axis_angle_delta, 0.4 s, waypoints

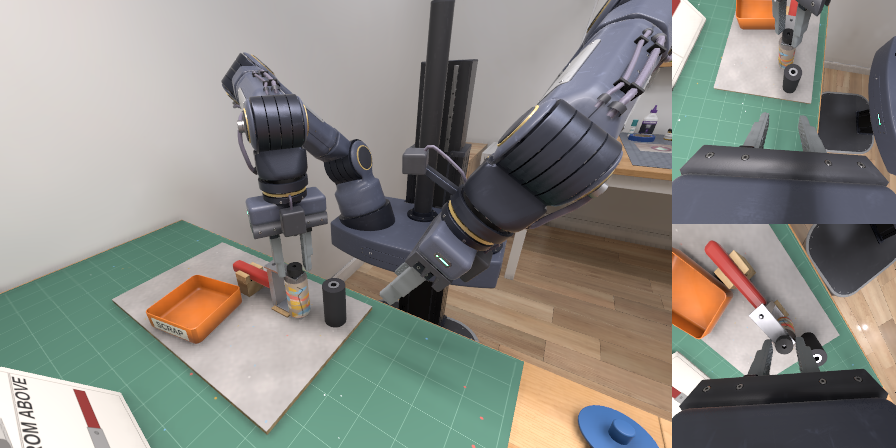R 499 -64 111, 0 0 -100, -79 61 0, 33. L 497 114 140, -1 -57 -82, -100 0 0, 42. Base. Camera 814 218 396, -76 -47 -45, -51 86 -4

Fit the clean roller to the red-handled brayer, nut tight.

right position: 0.0 0.0 0.0; rotation: 0.00 0.00 -1.00 54.9
left position: 0.0 0.0 0.0
base: 0.0 0.0 0.0
